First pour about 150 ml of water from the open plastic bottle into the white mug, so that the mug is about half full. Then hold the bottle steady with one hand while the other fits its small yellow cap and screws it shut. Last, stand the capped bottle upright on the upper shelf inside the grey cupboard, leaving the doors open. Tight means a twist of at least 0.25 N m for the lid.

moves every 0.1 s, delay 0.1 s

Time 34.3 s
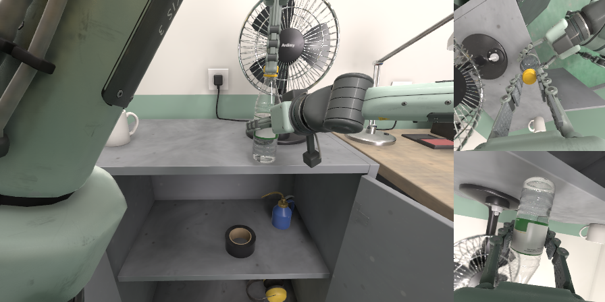C523 R523535374472537588405500470056e594500254 L524500371500600500464500407030e506462291 E544523

L500504501500542500500e501500499
L500504501500533500500e501500499
L501504501500525500500e499499499
L500503501500514500500
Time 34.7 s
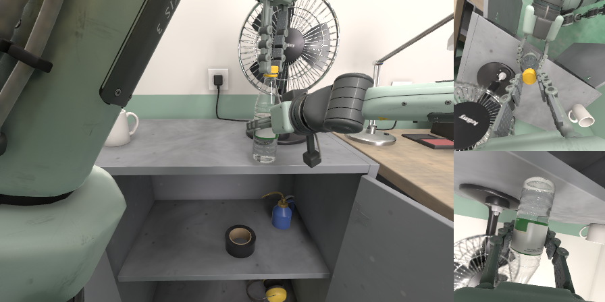C523 R523535373472537588405500470056e594500254 L524500371500600500426500433030e506461291 E544523

L500503501500505500500
hold
hold
L500502501501500500513
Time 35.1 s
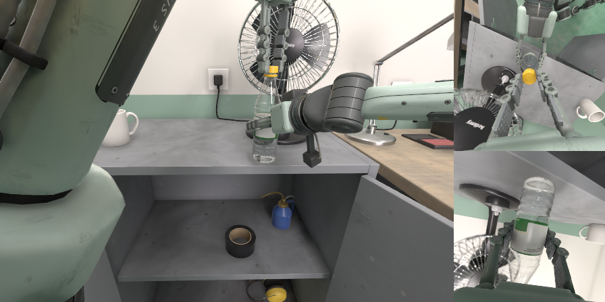C523 R523535373472537588405500470056e593500254 L524500371500600499421500439030e505461291 E544523

L500500501
hold
L501500501500497500500
L501500500500480500500
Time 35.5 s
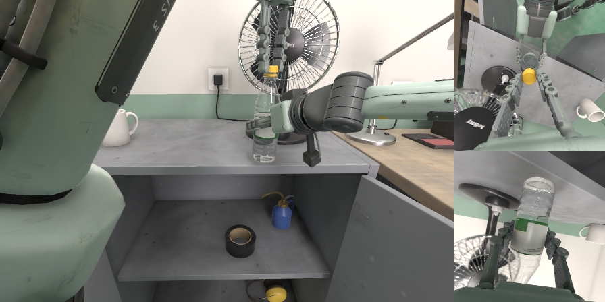C523 R523535373472538588405500470056e593500254 L524500371500600500422500438037e506461291 E544523

L500499500500461500500
L500499500501453500500
L500500500501451500500
L500500500500451500500
